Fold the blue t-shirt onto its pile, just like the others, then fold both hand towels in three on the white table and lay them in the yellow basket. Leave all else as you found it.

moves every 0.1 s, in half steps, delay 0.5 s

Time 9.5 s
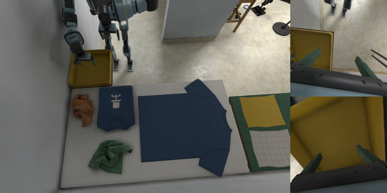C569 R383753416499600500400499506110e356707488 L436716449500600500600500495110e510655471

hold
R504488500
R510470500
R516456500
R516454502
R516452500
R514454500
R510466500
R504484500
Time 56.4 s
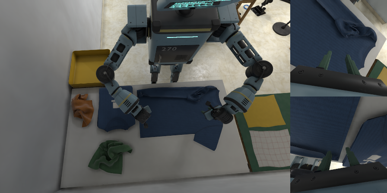C569 R496750316495593537415516449045e448674347 L611745315495593537585484550044e657667352

R500502466489468491500 L499500474489468493500
R498502466491468493500 L499502474491466493500
R500502466491468493500 L501504474491466493500
R502502466489468493500 L501504474491468491500
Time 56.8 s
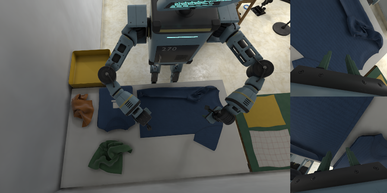C569 R495751308492596528431516429045e450673345 L611746309492595529569484571044e657666352

R499504468489468493500 L501502474489468491500
R499504470489468491500 L501502476489468493500
R499504470491468491500 L501504476489468493500
R501504470491466493500 L501504476491468493500
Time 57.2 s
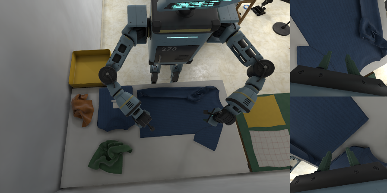C569 R495751300492598520452513413045e451673345 L611746303492598520548487587044e656666352

R501504470489466493500e502496498 L501504476491468493500
R501504470489470493500 L502504478491468491500
R499502476491476493500 L502502482491474493500
R500504484494482495500 L499504488494482495500
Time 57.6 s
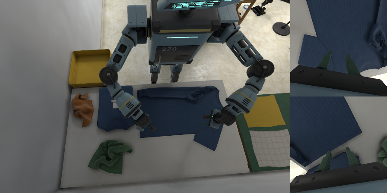C569 R495752294495599510475509404045e451674345 L611747298494599510525492596044e655665351

R499502492496490498500 L501502494496490498500
hold
Le498492500
hold
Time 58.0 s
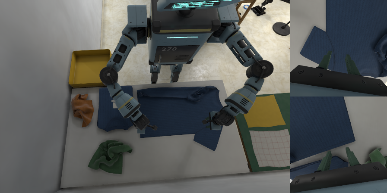C569 R495752288498600503496503400045e452673344 L611747293498600503504497600044e654664350

hold
hold
hold
R500500516 L500502516
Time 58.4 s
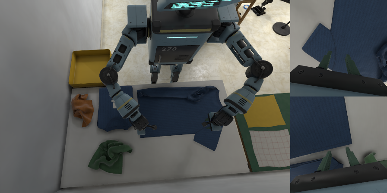C569 R495753286500600500505500400045e452674345 L611748292500600500495500600044e653664350

R498502538 L502506534
R498504560 L504508555
R496506576 L505510569
R495506584 L506512577
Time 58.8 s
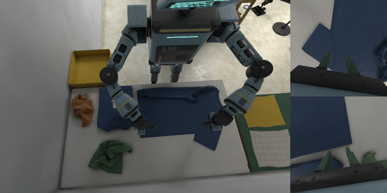C569 R495753286500600500505500400045e452674345 L611748292500600500495500600044e653663350

R495506584e457492528 L506512577
R497508582 L504512577
R497508582 L504514577
R497506582 L504514575e528496523
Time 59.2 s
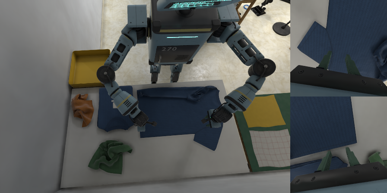C569 R495753293500600500505500400045e446674348 L612749298500600500495500600044e657663352

R495506582502500500500 L506514577
R495508584 L506512577
R497508584 L506512577
R497506582 L504512575
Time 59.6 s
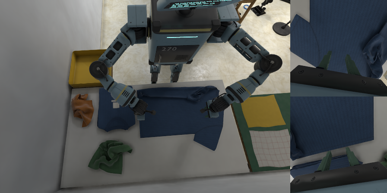C569 R494755313500600499505499400045e434673356 L613752317500600499495501600044e668662360

R497506582e477502526 L504514575
R495508582e479502526 L504514577
R496508578e481506526 L506512573e525526531
R497506566 L504508559e521526528
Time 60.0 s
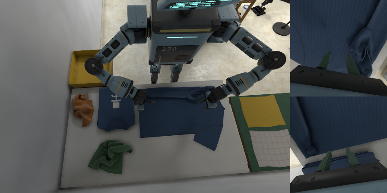C569 R493756329500600500505500400045e429674361 L614755331500600499495501600044e673662364

R499504548 L504508543e512518519
R500502522 L502504522
R499502506
L500502502
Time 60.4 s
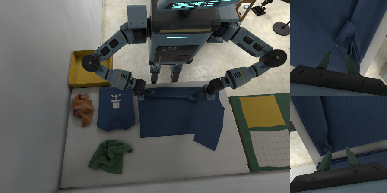C569 R492758348500600500505500400045e423675369 L615758350500600499495501600044e679666372

hold
hold
R498506498 L498506500
R496516498 L498516500
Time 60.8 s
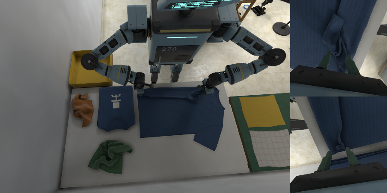C569 R492759357500600499505499400045e422676371 L615759357500600499495501600044e681668374

R494526497 L498526500502500498500
R494532495 L496530502
R495534493 L494532501
R495534493 L496532502
R496528496 L498528502
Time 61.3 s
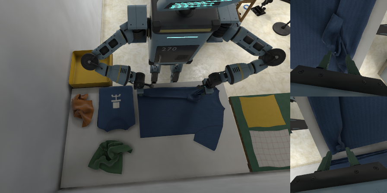C569 R492759357500600500505500400045e422676371 L615759358500600500495500600044e681668374

R498520498 L498520502
L498510500500498502500
hold
L500502500500500500500
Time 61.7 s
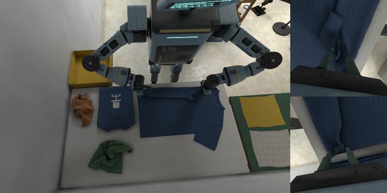C569 R491766356500600500505500400045e423679371 L614766358501600501495499600044e679672372

hold
hold
hold
hold
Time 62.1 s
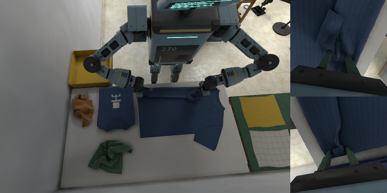C569 R490770355500600500505500400045e423681370 L614770358500600500494500600044e678675371

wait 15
R500500500500500500460 L500496500500500500490
R500498500500500500460 L500494500500500500490
R500498500500500500462 L500496500502500500490
hold
hold
L500500500500500500490
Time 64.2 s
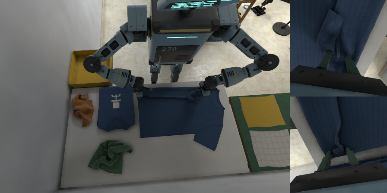C569 R490770355500600500505500400045e423681370 L614770358500600500495500600044e678675371

L500500500500500500490
L500500500500500500490
L500500500500500500490
L500500500500500500490
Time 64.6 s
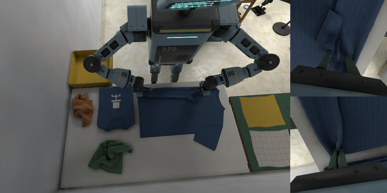C569 R490770355500600500505500400004e423680370 L614769358500600501495499600034e678674371

L500500500500500500493
hold
L500502500500500500495
hold
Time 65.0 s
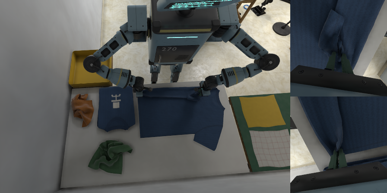C569 R490770355500600500505500400004e423680370 L614769358500600501495499600019e678674371

hold
R500498498504500500500 L502496496504500500500
R500496498508500499500 L503490490508500501500
R498494496514500499500 L504484480512500501500
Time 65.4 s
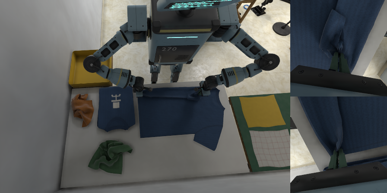C569 R490770355500600500505500400004e423680370 L614769358500600501495499600006e678674371

R499492494518500502500 L505480474516500500500e490476483
R501490494518500502500 L505476472518500500500
R501490494518500502500 L503478474518500502500
R500492498514502499500 L502482480514500501500
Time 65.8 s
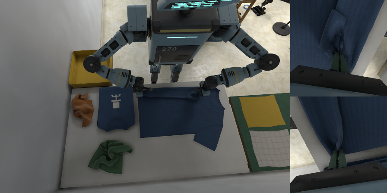C569 R490770355500600501505501400004e423680370 L614769358500600502495498600003e678674371

R500494498510502499500 L503486486510500501500
R500496498506500501500 L503492492506500501500
hold
hold
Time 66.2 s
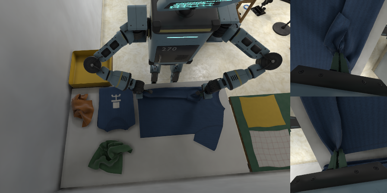C569 R490768354499599513505513401004e425679368 L615764353500599512495488599003e676669369

hold
hold
hold
R499498506 L505494509502500500500
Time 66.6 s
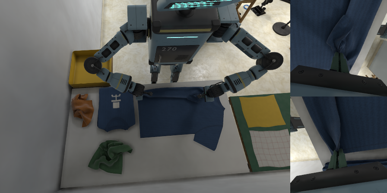C569 R490767354499598521505521402004e426678366 L616761350499598520495479598003e675668367

R499496512 L510486515504500500500
R498492520 L518478524504500498500
R495490524 L523474531506500499500
R495490526 L522474535508500501500
R497492524e493492505 L520476536508500501500
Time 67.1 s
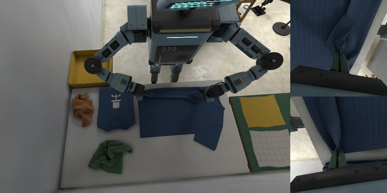C569 R490767354499598521505521402004e426678366 L616761350499598521495479598003e675668367

R499494524 L518478536508500499500
R497494524 L516482538508500499500
R497496526 L512486539508500501500e514490522
R497498526502500500500 L508490541508500501500
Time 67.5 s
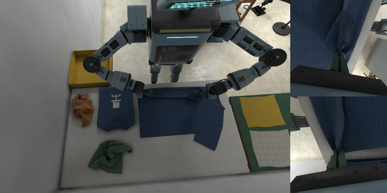C569 R490764359499598521505521402004e424678369 L620756356499597525495475597003e681665373

R497500524 L506492539508500499500
R497502524 L506494543508500499500
R497502524502500500500 L503494545506500501500
R497502524504500500500 L503494545506500501500e517516530
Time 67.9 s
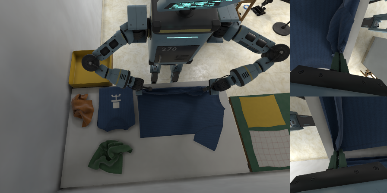C569 R489763363499598521505521402004e423677370 L623752363499596529495471595003e684664378

R499502524 L503494547508500501500
R500504522 L503496549508500501500
R498504522502500500500 L501496548506500501500
R498506522 L501498548506500499500
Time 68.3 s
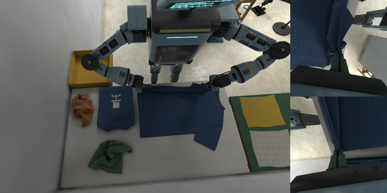C569 R489764369499598522505522403004e421677372 L624750373499594535495465594003e687663383

R498506518 L500498538506500499500
R499506512502500500500 L499498528
R499504508 L498500516504500500500
L499500506
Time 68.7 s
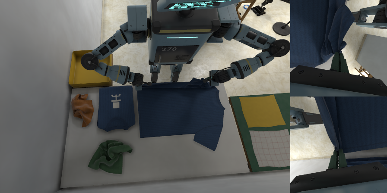C569 R489764373499597523505523403004e420678373 L625749382498592539496461592003e690666388

hold
hold
hold
hold
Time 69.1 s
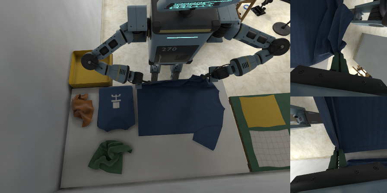C569 R488765377499597524505524403004e420679374 L625749390498591542496458591003e691667391

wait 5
R500500496504500500500 L501500490
R501500494508500501500 L500502480502500500500
R501500490510500501500 L501502468506500501500
R501498488512500501500 L502504460508498501500
R499498486514500501500 L501506456508498501500
R499498486516500502500 L500508458506500501500e481496466
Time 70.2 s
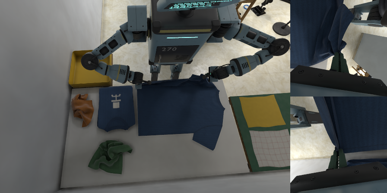C569 R488765377499597524505524403004e420679374 L625749390498591542496458590003e691667391

R501498486516500502500 L500508458506500501500
R501498486514500501500 L501508456506500501500
R501500486514500501500 L502510458508500501500
R501500486516500502500 L500510460508500501500
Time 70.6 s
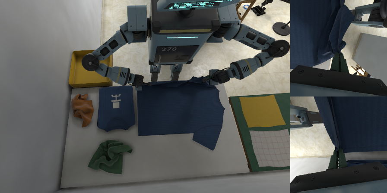C569 R488765375498595531505531405004e422679372 L625749384498589546495454589003e689667387

R499500488516500502500 L500510460508500501500
R499500488514500499500e516498482 L500512462510500499500
R499502488514500499500 L500514462510500499500
R501502486514500501500 L500516462510500501500
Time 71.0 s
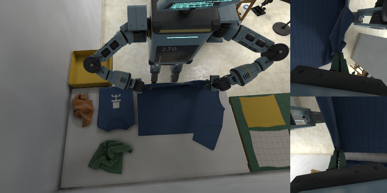C569 R489765372498591541505541409004e424679368 L625751375497587550495450586003e685667380

R501504488514500501500 L500518462510500501500
R501504488514500501500 L500520462510500501500
R499506488514500501500 L500522464510500499500
R499506488514500501500 L500522464508500499500
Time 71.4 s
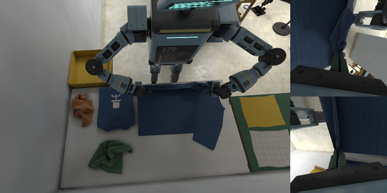C569 R489765369497586551504551414004e428680365 L625753366497583556496444583003e681668374

R501506490512500499500 L499518472506500501500
R503504492508500499500 L500514480506500501500
R500502496504500500500 L501508490
hold
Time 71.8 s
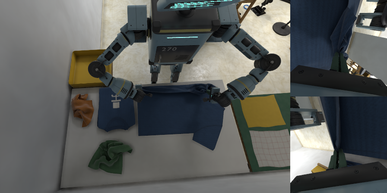C569 R489765366497580560504560420004e431681361 L625757358496578562496438578003e675672367

hold
R500500502
hold
hold
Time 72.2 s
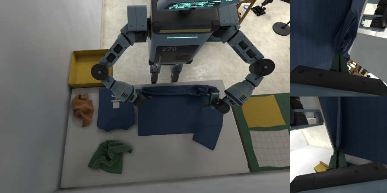C569 R489767364497575566504566425004e435683359 L625761352496575566496433575003e669676362

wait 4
R500500498 L501504494
R500502496502500500500 L501508486502500500500
R500504496504500500500 L500510478
R501504494 L501512472504500500500
R501502494504500500500 L501514470
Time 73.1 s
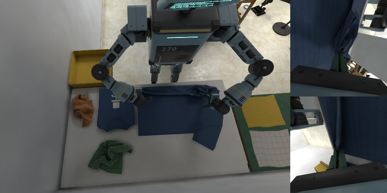C569 R489767364496574567504567426004e435684359 L625762351496574567496433574003e668676362

R501504494 L501516470502500500500
R500504496502500500500 L501512476502502498500
R500502496502500498500 L500508482
L501504490502500500500
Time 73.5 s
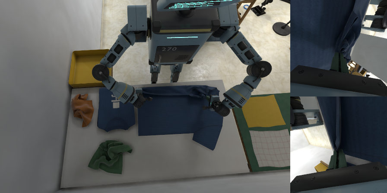C569 R489767363496573568503568427004e436684358 L625763348496574567496432574003e666678361

Le494496495
hold
hold
hold
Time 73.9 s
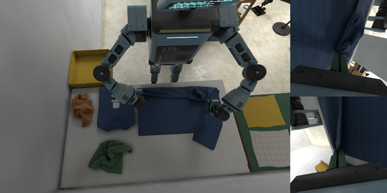C569 R489768362496572569503569428004e437685357 L626766342497572569496431572003e661681357

hold
L500500500
hold
R500500500500500500516 L500500500500500500517
